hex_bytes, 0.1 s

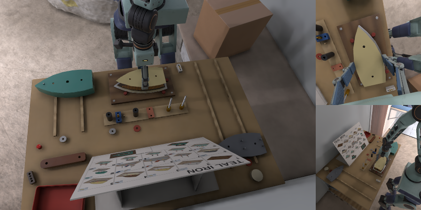R -12 676 479, 0 100 0, -19 0 98, 91. Base. Camera 747, 7 89 46, 100 -7 0

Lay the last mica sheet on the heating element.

7FC7FE8298008008005E5800800800
